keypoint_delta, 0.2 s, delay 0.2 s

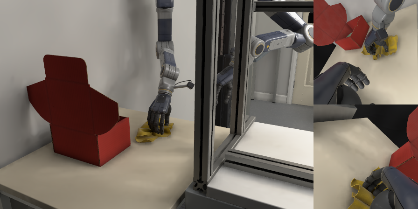R 13 531 1181, -2 100 -5, -37 -6 -93, 53, tips 15 11 124, 21 78 125, 4 78 125, -12 74 122, -28 76 109. L 230 406 1150, 0 100 0, 98 0 20, 39, tips 15 -20 124, 21 -74 125, 4 -74 125, -13 -75 122, -28 -76 109. Base. Camera 549, -1 34 94, 100 3 0

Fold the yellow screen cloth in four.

R497504495508500521491499481t500494500i500511500m499511501r500515500l501513500 L500500500495500499504500500t500500500i500501500m500500500r500500500l500500500 B500500500
